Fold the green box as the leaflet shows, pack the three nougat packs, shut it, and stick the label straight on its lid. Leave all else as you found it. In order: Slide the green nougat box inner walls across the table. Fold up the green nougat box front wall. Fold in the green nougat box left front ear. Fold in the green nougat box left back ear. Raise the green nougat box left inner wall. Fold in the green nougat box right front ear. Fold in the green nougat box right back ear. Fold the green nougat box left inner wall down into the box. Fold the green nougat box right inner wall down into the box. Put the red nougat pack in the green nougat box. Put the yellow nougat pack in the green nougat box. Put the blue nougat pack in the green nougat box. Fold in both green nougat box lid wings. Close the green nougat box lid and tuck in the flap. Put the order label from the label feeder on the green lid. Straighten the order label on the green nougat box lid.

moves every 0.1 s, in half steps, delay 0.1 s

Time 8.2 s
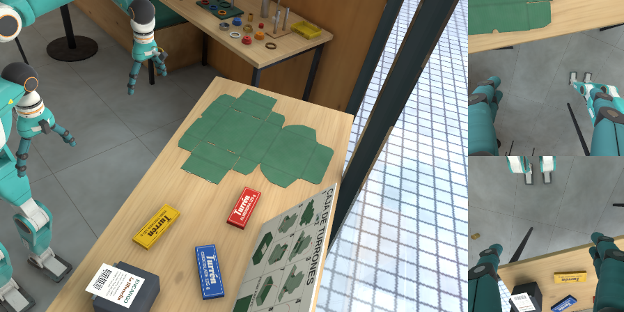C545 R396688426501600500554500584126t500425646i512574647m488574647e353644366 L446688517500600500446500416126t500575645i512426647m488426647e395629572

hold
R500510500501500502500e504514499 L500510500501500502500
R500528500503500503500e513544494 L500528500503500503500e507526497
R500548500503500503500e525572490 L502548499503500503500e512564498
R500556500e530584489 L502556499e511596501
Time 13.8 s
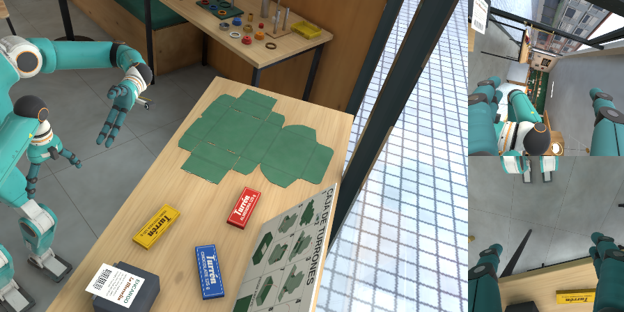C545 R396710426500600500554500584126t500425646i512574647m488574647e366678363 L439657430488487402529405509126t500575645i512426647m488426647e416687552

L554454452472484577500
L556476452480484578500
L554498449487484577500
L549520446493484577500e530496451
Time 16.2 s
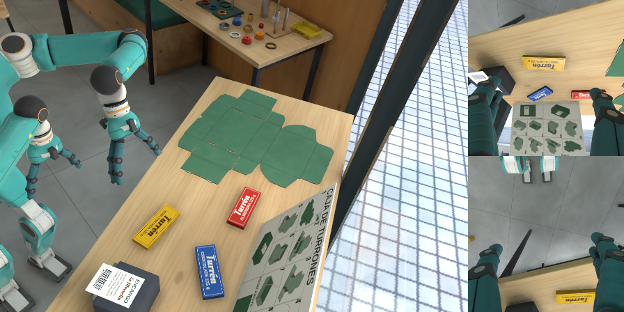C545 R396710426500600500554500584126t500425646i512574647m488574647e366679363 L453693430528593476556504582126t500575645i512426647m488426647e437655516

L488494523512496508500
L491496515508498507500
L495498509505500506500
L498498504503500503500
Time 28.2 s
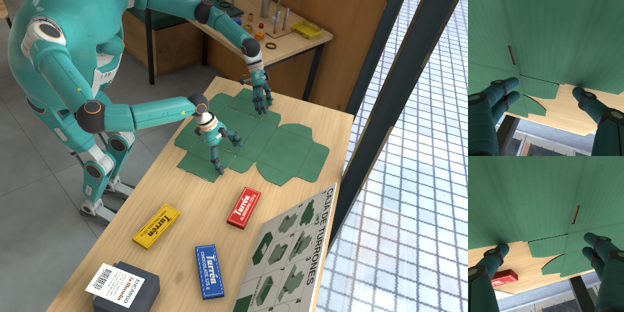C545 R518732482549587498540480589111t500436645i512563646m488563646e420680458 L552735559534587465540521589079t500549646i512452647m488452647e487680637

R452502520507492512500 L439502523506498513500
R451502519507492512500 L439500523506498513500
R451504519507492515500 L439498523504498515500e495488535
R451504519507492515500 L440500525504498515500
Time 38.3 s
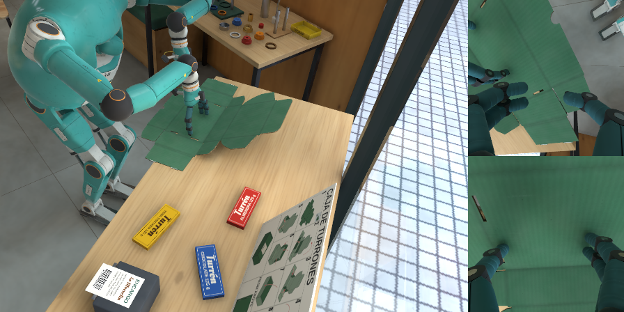C545 R489735528518598495534498594111t500435645i512564646m488563646e433679472 L471724570518596480439527574046t500532630i512469631m488469631e485672655

R496526501498500514500t500503502e508502514 L433556464489438480500
R494526502498500510500i500498501 L449572472484452477500
R494526502i500497501 L469582481487468480500
Rt500502501 L487560493493484488500
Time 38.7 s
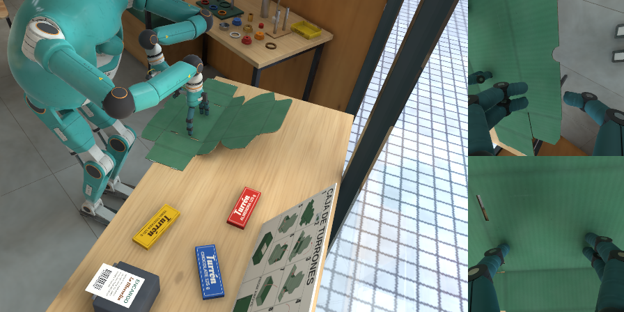C545 R489735528511599497534499594111t500436646i512564646m488563646e434678473 L459737563538591484419541542046t500532630i512469631m488469631e485687631

Ri500497502 L497522497
hold
hold
Rt500502500
hold
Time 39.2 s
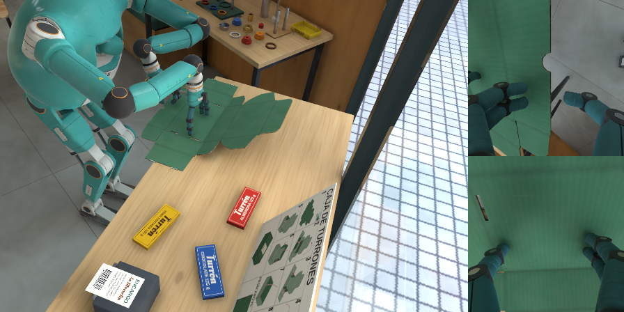C545 R489735528511599497534499594111t500436646i512564647m488563646e434678473 L458742562542589483419545538046t500532630i512469631m488469631e483694628

hold
L504502499
hold
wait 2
L523502494
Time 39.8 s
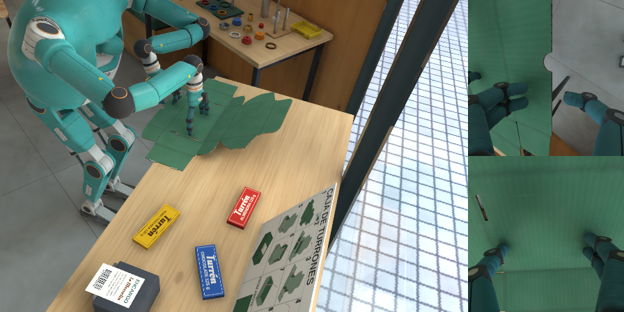C545 R489735528511599497534499594111t500435646i512564647m488563646e434678473 L459742562542589483419545538046t500532630i512469631m488469631e483694628

Ri500497501 L541502487e508480514
Rt500502500 L544490488
L532476492500500503500
L523464497498500504500
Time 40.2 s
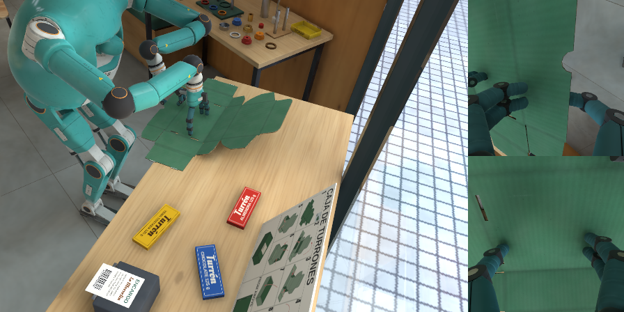C545 R489735528511599497534499594111t500435646i512564646m488563646e434678473 L465742560542589483419545538046t500532630i512469631m488469631e484690630

Ri500496502 L517454499498500504500
L519450498498500504500
L526452497498498504500t500497498
L534458498498498504500t500496497
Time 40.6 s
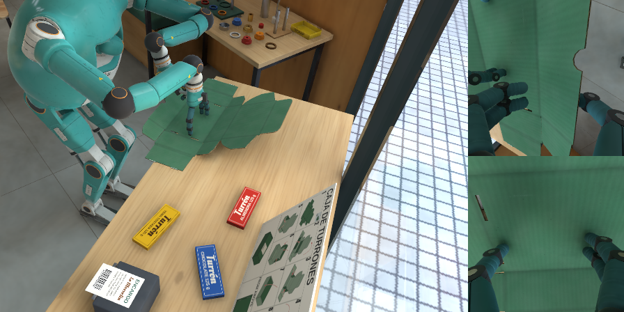C545 R489735528511599497534499594111t500435645i512564646m488563646e434678473 L468733560539590482418543538049t500535631i512469631m488469631e486685632

L542464497497498503500
L549470497495498504500t500494497e504470525
Rt500502501i500495502 L553478496495496504500t500494497e503474526
L556488496497496503500t500494497
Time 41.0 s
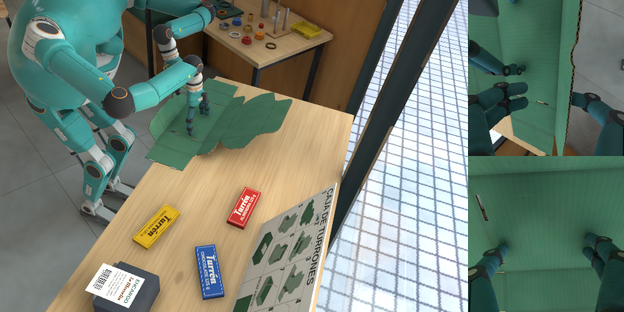C545 R489735528512599497534499594111t500436645i512564646m488563646e434678473 L476726559538591481416542535049t500535630i512469631m488469631e487679636

L557498495496496501500t500494498
Ri500495502 L556510493496496501500t500494498
L552514494
L535512495
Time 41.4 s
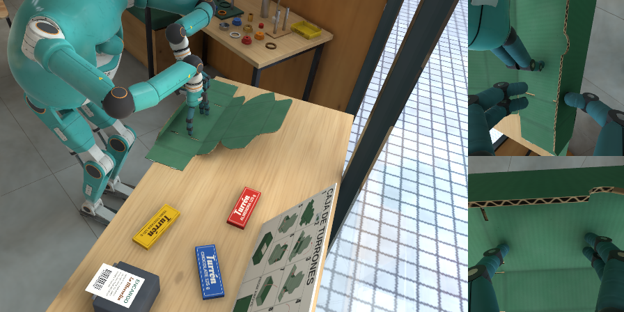C545 R489735528512599497534499594111t500436645i512564646m488563646e434678473 L486725558537591479415542531046t500532628i512469631m488469631e487678640

L510506500t500497500
Ri500494502 L474496506502502499500t500497500
L443494512504504499500
L434510527506506498500t500499501e500504497
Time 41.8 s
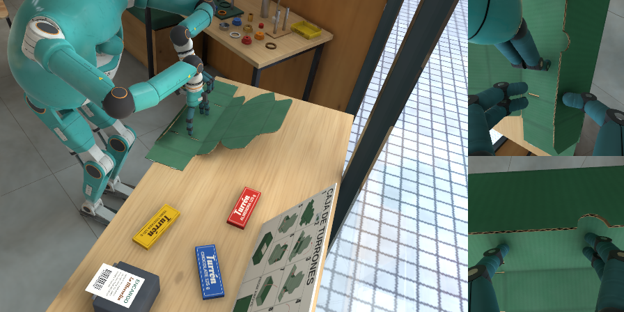C545 R489735528511599497534499594111t500435645i512564646m488563646e434678473 L488725558537591480415542532043t500529627i512469631m488469631e487678641

L445528544505506496500t500501502e497508518
L463534553502516499500
L479532553497530503500t500502501
L495522548491542508500t500503501
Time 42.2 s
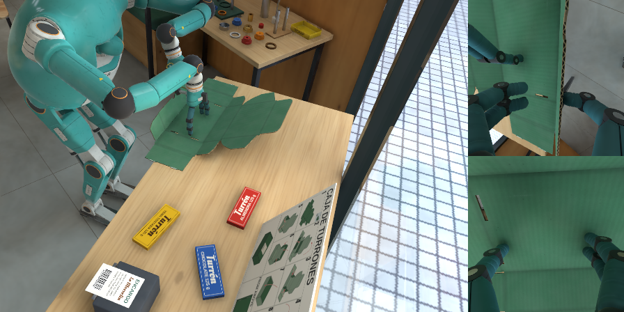C545 R489735528511599497534499594111t500435645i512564646m488563646e434678473 L476729566537590479418543539044t500529629i512469631m488469631e486679645

L504512540488550510500
Ri500494502 L509508537486554511500t500502500
L512506534485552510500
L512506534485552510500
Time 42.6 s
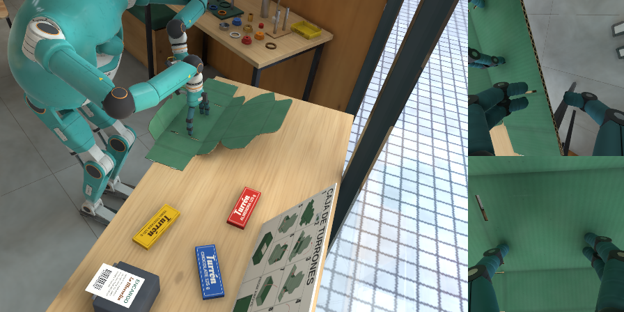C545 R489735528512599497534499594111t500435645i512564646m488563646e434678473 L475733575520590462433541562046t500532630i512469631m488469631e478674669

L512506531485550510500
L509502518489530506500
L507502505496510501500
L502502499
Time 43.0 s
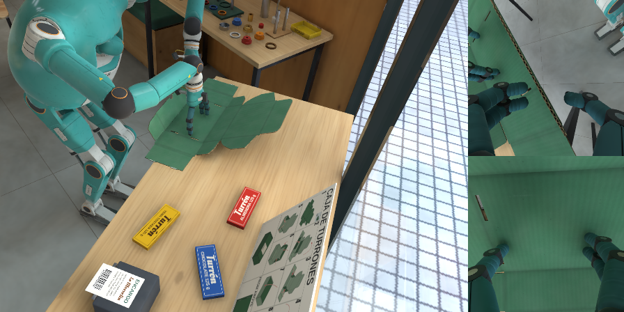C545 R489735528512599497534499594111t500435645i512564646m488563646e434678473 L476734580499587450452544576047t500532630i512469631m488469631e470667682

Ri500493502
hold
hold
Rt500503501 L520490499500504500500
L537478496502510499500
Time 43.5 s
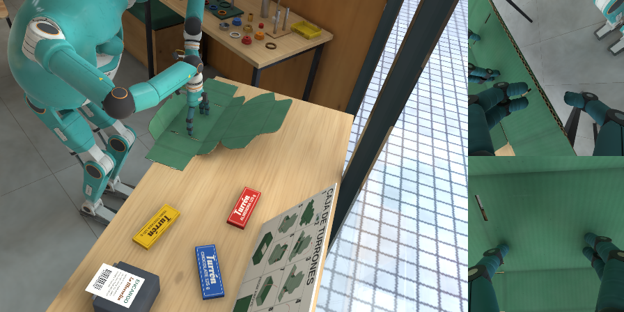C545 R489735528512599497534499594111t500435645i512564646m488563646e434678473 L476734580499586450453544576047t500532630i512469631m488469631e470667682

L547470485502520496500e517486479
L545470469502532490500e526492466
L534470452502544486500
L516474443499552483500
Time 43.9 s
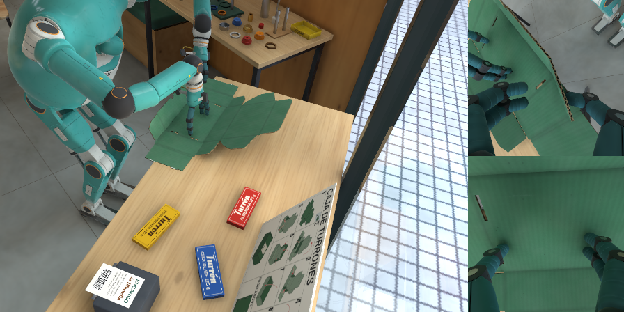C545 R489735528512599497534499594111t500435645i512564646m488563646e434678473 L484728577494587451466545583048t500533630i512469631m488469631e474665678

L495480443498558481500
L476486445498560478500t500498499
L461494449497558477500
L452502454495554478500t500497499
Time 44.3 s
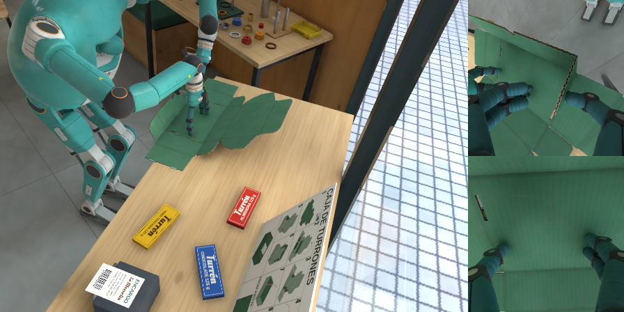C545 R489735529511599497534499594112t500435645i512564646m488563646e434678473 L483724566485588454509547588048t500534630i512469631m488469631e481667665

L447512463497546480500
L448520470498538481500e512508464
Rt500504501 L457520481499526486500
L474514490
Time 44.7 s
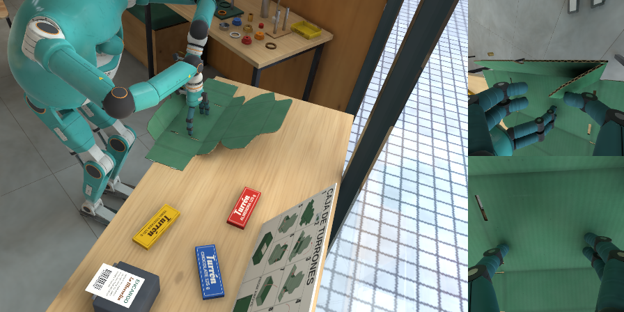C545 R489735528511599497534499594111t500435646i512564646m488563646e434678473 L472725558483589457546545576046t500531629i512469631m488469631e484670656

L515496506499490506500
L552482520501472517500
L567482536503456523500t500501501
L564490544504446525500
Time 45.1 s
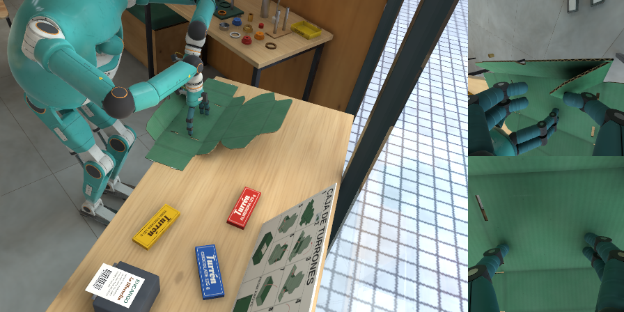C545 R489735528511599497534499594111t500435646i512564646m488563646e434678473 L474725558483588457541546578045t500531629i512469631m488469631e484670658

L555498553504440525500
L548502559503446520500
L550504568503472503500e470476558
Ri500493503 L556502573502502483500e469472553
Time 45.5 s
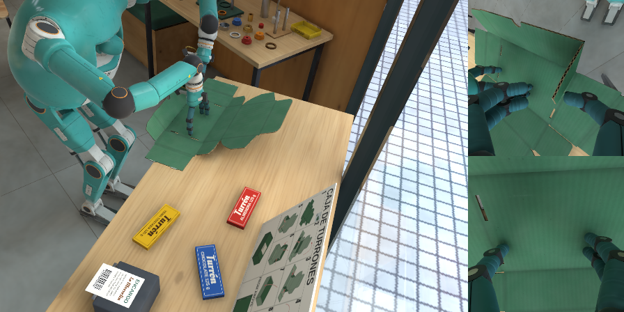C545 R489735528511599497534499594111t500435646i512564646m488563646e434678473 L486724569487587453499547588046t500532630i512469631m488469631e479667669

L563512562501524466500
Ri500492503 L568526543501536456500
L578534517499538454500
Ri500492502 L587534494502536458500
